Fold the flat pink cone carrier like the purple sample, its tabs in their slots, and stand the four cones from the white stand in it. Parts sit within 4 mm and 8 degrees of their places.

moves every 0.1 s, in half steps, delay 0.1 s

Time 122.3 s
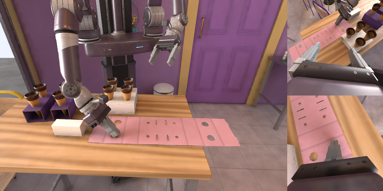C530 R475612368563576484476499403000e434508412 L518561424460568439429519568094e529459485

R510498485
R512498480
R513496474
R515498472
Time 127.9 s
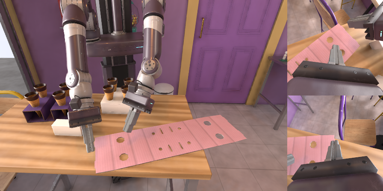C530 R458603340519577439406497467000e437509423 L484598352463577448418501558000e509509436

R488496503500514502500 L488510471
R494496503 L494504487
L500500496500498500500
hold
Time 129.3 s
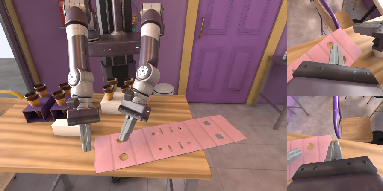C530 R456603340515577438404497473000e437510425 L483600348464577447417500556000e508514435

R500520502498500500500 L500522504498500500500
R500532502 L500540504
R500536504 L500546504
R500532502 L500538502
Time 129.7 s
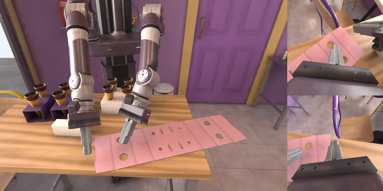C530 R456608340515577437404497473000e437517426 L483606348464577447417500556000e508521435

R500524504 L500528502
R502512502 L500516504
R502504504
L501508506
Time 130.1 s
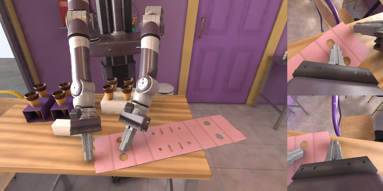C530 R456612340515576437404496473000e437521426 L483610348464576446417501556000e508525435

hold
hold
R506500503
R513500504 L501510506
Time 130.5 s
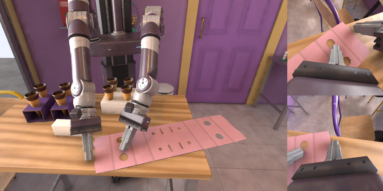C530 R457612340515576437404496473000e437521426 L483610348464576446417501556000e508525435

R517500506
R517498504
R510492503
R506486503
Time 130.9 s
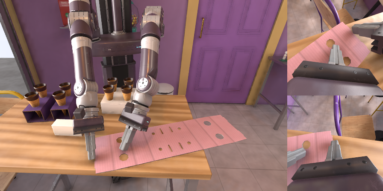C530 R459612340514577437404496473000e438521427 L483610348464576446417501556000e508525435

R508478503
R511474505
R513470504
R517470506
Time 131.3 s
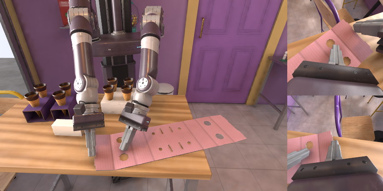C530 R460608341514577437404496473000e439517427 L483610348464576446417501556000e508525435

R521470507
R523474507
R527480509499500494500
R532486510501500490500
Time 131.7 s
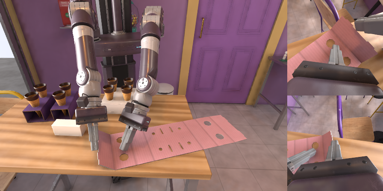C530 R463602342515576437404497474000e440513429 L483610348464576446417501556000e508525435

R538490511502498488500
R542498513504498485500
R540504513506498485500
R533502510504498485500
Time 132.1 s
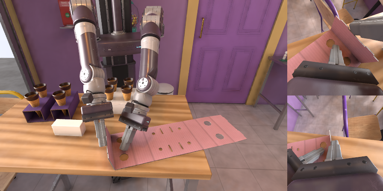C530 R470601344522576439404506473000e442509427 L483610348464576446417501556000e508525435

R523500507502500488500
R506500503502500488500
R471500492504500485500
R437502484504498483500 L501508506
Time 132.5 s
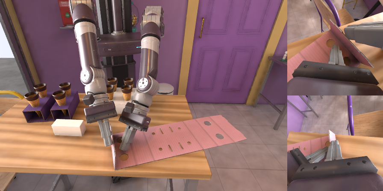C530 R470601344529575441405516473000e441506423 L483610348464576446417500556000e508525435

R433510482504498483500 L501496506
R446518487504500485500 L505484507
R467522494505500489500 L528476513
R486522500503500492500 L555478519
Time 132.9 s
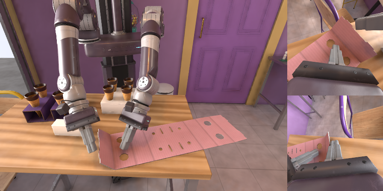C530 R459605340537574444407527473000e433507415 L485608349464577447417500556000e509521435

R499520504501500492500 L574490525
R505520505 L578502526500500502500
R509514505 L555510521
R513508504 L528516513
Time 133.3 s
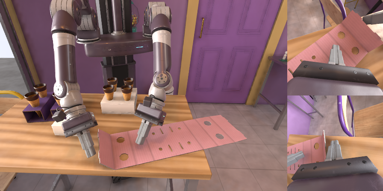C530 R460609341540573444408530474000e432511414 L499608353464576446417500556000e518517435

R519504508500500500500 L507518507
R526500511500500498500 L502516504
R532492512501500494500 L500510504
R538486513502500488500
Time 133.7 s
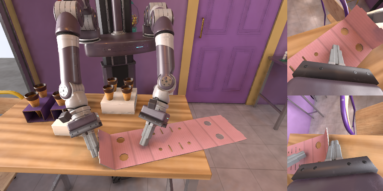C530 R464610342542572444409532474000e434512415 L500610353463576446417500556000e518520435

R540476511506500483500
R535462510505500479500
R535450510504500483500
R540446511504500487500
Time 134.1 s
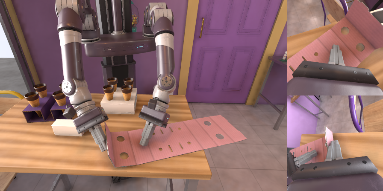C530 R472603344550568447414544476000e436507415 L500610353463576446417500556000e518520435

R550448514503498490500
R557454517503498490500
R563466518501500494500
R561478517
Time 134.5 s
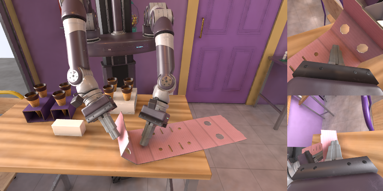C530 R482593347554566448417550477000e441500418 L500610353463576446417500556000e518520435

R544488513
R517494506
R471500494 L500510504
R429506481500500500514
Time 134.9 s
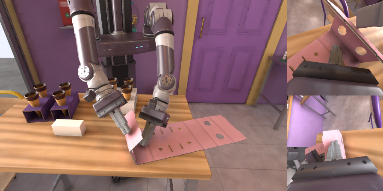C530 R486592348554566448416550476000e442499419 L500610353463576446417500556000e518520435

R408528475500500502500
R404546474499498504537 L500506504
R417550480491490509500 L505484505
R432544484484482516540 L517462508500500498530
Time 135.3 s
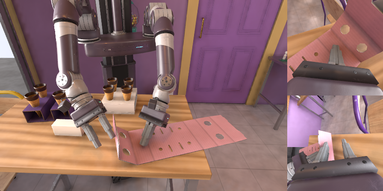C530 R467600343554567448416547473050e431505414 L500610353463576447417500556000e518518435

R446532491480478519536 L552458516
R457522493480476521515 L586474527500500500500
R475516495480476521500 L605490531
R494512499478476521500 L611496530
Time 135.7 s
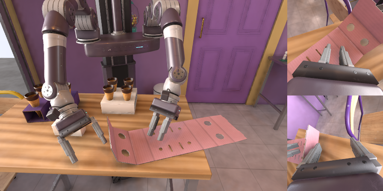C530 R458606340554567448417530452094e426512412 L515604357464576446417500556030e528511437

R504512503478476521500 L611498530
R509510505480476521500 L607500531
R511508509482476518500 L588514525
R516506512482478516500 L565532520
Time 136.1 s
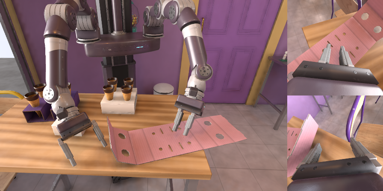C530 R459609341553567448425510435094e426515414 L537605362464576446417500556030e541513440

R517506510484482514500e512506500 L536538512
R515506508489486511500e512502497 L513532504
R509502507e506504499 L500516502e500518498
R502498504498498502500 Le500508496
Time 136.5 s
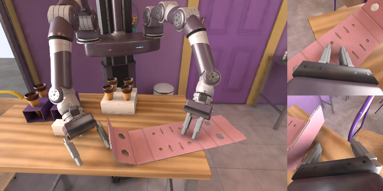C530 R462610343553567448431498427094e428515414 L542610363464576446417501556030e544519441

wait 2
L499510504
hold
R500498500
hold
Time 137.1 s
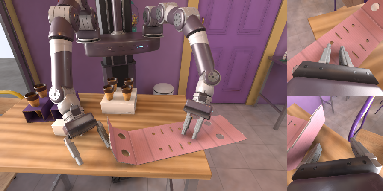C530 R462610343553567448431498427094e428516414 L542611363464576446417501556030e544519441

hold
hold
R529500506
R554500513
R567496518
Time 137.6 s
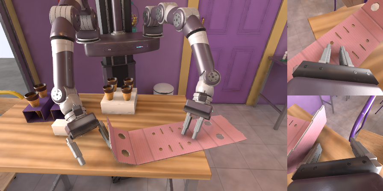C530 R467610343553567448431498427094e432516415 L542611363464576446417501556030e544519441

R565492520
R556478515
R546464514500502498500 L497510504
R540458511505508493500
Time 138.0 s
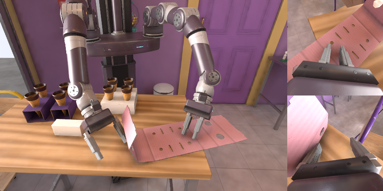C530 R478606347553567448431498428093e438512418 L542611363464576446417501556030e544519441

R544458511512516486500
R550462510518520482500
R552470510520522479500
R554478509520522479500
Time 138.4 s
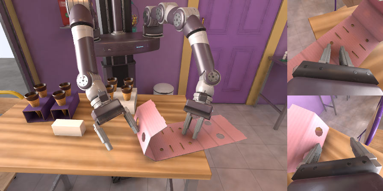C530 R487599349554567448423514438094e444506420 L542610363464576446417501556030e544518441

R554482511520524479500
R546478510519524477500
R533468508517524478500
R521460505519522477500
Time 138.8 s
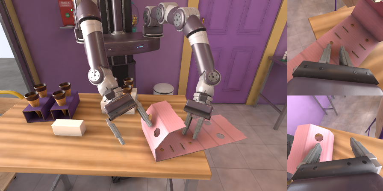C530 R497594351555566448417534455094e449502422 L542611363464576446417501556030e544518441

R512456502519522477500
R512466502520522479500
R515482504518520482500
R519504506511512493500
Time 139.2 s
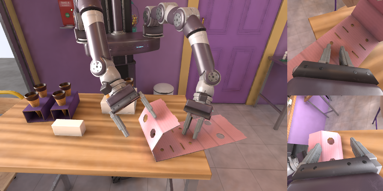C530 R500587352556565448418551474094e450496422 L542611363464576446417501556030e544518441

R523522507502504504500
R527540509497500508500
R527554509497500510500
R525556509496500515500
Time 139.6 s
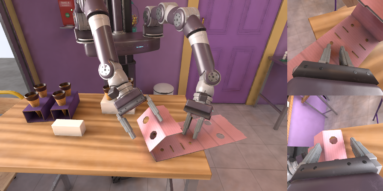C530 R505595353553567448415548476094e455503423 L542611363464576446417501556030e544518441

R523550509494500519500
R523540509493500523500
R521532507493500525487
R509518505495500523500
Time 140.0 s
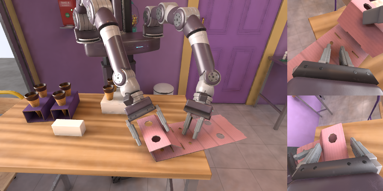C530 R510604354542572444409533474090e459513428 L542611363464576446417501556030e544518441

R494506503495500521489
R500496502493500527500
R513492506490500533500e518544532
R525494507490502532500
